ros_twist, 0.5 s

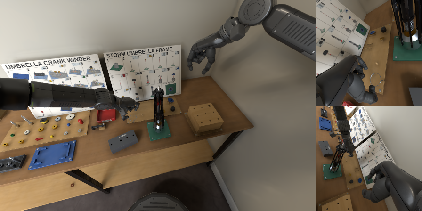R 549 -142 318, 0 0 -100, 51 86 0, 20, tips 15 22 124, 15 71 126, 7 44 74, -10 40 66, -21 39 59. L 541 157 36, 0 -2 -100, -79 61 -1, 30, tips 16 -15 107, 16 -78 108, 6 -43 74, -10 -40 66, -22 -39 59. Base. Head 1 44. Camera 111 1 593, 67 1 -74, 2 -100 0

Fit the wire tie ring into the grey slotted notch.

right_twist: {linear: {x: 0.000, y: 0.000, z: 0.000}, angular: {x: 0.00, y: 0.00, z: 0.00}}
right_gripper: {position: 0.020}
right_thumb: {thumb_x: 0.000, thumb_y: 0.000, thumb_z: 0.000}
right_index: {index_x: 0.000, index_y: 0.000, index_z: 0.000}
right_middle: {middle_x: 0.000, middle_y: 0.000, middle_z: 0.000}
right_ring: {ring_x: 0.000, ring_y: 0.000, ring_z: 0.000}
right_little: {little_x: 0.000, little_y: 0.000, little_z: 0.000}
left_twist: {linear: {x: -0.001, y: 0.000, z: -0.012}, angular: {x: 0.02, y: 0.00, z: -0.07}}
left_gripper: {position: 0.030}
left_thumb: {thumb_x: 0.000, thumb_y: 0.000, thumb_z: 0.000}
left_index: {index_x: 0.000, index_y: 0.000, index_z: 0.000}
left_middle: {middle_x: 0.000, middle_y: 0.000, middle_z: 0.000}
left_ring: {ring_x: 0.000, ring_y: 0.000, ring_z: 0.000}
left_little: {little_x: 0.000, little_y: 0.000, little_z: 0.000}
cmd_vel: {linear: {x: 0.000, y: 0.000}, angular: {z: 0.000}}
head: {pan: 0.00, tilt: 0.00}
